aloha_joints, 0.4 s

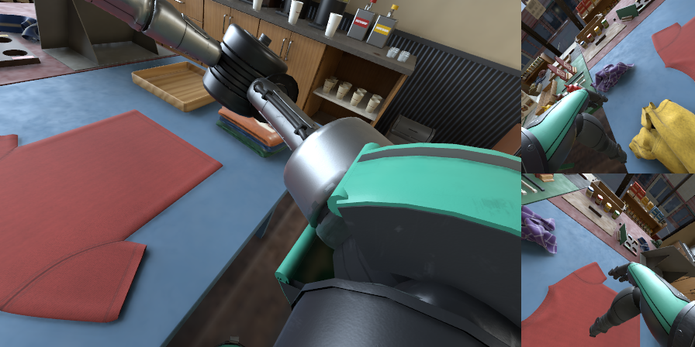R joints 106 29 -66 96 60 -97 59, 594 -55 205, 0 0 -100, 100 0 0, 96, tips 15 -12 123, 21 106 124, 4 106 125, -13 107 122, -28 104 102. L joints 47 67 -6 132 66 -97 40, 473 283 152, 0 0 -100, -100 0 0, 96, tips 15 12 123, 21 -106 124, 4 -106 125, -12 -107 122, -28 -104 102. Torso joints 142. Base. Head -55 35. Camera 164 -72 382, 30 -67 -68, -79 -57 22
[0.828, 1.168, -0.105, 2.295, 1.144, -1.696, 0.702, 1.00, 0.015, 0.012, 0.123, 0.021, -0.106, 0.124, 0.004, -0.106, 0.125, -0.012, -0.107, 0.122, -0.028, -0.104, 0.102, 1.858, 0.501, -1.156, 1.682, 1.041, -1.699, 1.032, 1.00, 0.015, -0.012, 0.123, 0.021, 0.106, 0.124, 0.004, 0.106, 0.125, -0.013, 0.107, 0.122, -0.028, 0.104, 0.102, 0.142, 0.000, 0.000, 0.000, -0.958, 0.611]

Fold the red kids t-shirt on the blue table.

[0.839, 1.165, -0.112, 2.300, 1.143, -1.704, 0.708, 1.00, 0.015, 0.012, 0.123, 0.021, -0.106, 0.124, 0.004, -0.106, 0.125, -0.012, -0.107, 0.122, -0.028, -0.104, 0.102, 1.857, 0.508, -1.153, 1.690, 1.044, -1.699, 1.032, 1.00, 0.015, -0.012, 0.123, 0.021, 0.106, 0.124, 0.004, 0.106, 0.125, -0.013, 0.107, 0.122, -0.028, 0.104, 0.102, 0.142, -0.016, -0.029, 0.007, -0.958, 0.611]
